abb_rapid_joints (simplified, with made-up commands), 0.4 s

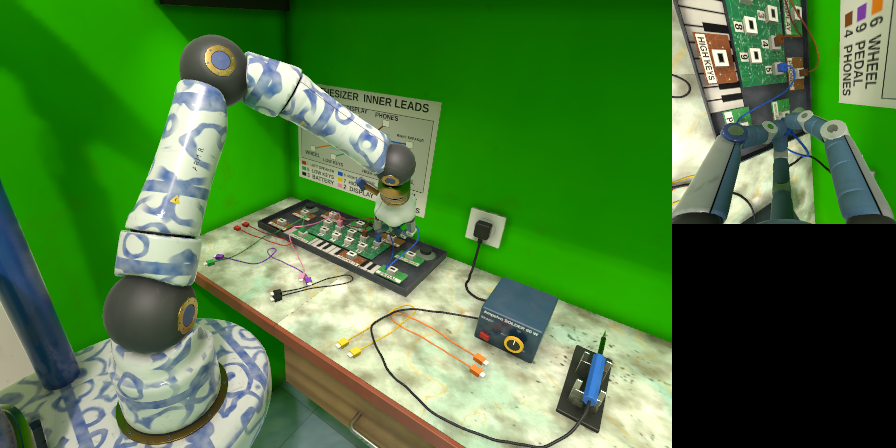R joints -36 32 -55 108 75 48 -37, 611 19 1002, 50 29 -81, 82 -47 34, 4, tips 0 -5 142, 12 2 145, -12 2 145. Torso joints 524. Base. Camera -34 -445 1427, 61 63 -47, 73 -68 3
MoveAbsJ [-35.8,31.6,-55.3,108.5,75.2,48.2,-36.8], v10, fine, tool0;
g_MoveTo 3.8;
Set_thumb [0.0,-4.9,141.9];
Set_index [12.4,2.1,144.9];
Set_middle [-12.0,1.8,145.1];
Set_torso [523.6];
Set_base [0.0,0.0,0.0];

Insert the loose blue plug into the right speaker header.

MoveAbsJ [-33.2,37.6,-50.0,103.2,81.3,37.0,-62.0], v200, fine, tool0;
g_MoveTo 0.0;
Set_thumb [0.0,-0.6,138.9];
Set_index [-5.5,-2.9,135.3];
Set_middle [5.8,-3.1,135.5];
Set_base [0.0,0.1,0.0];
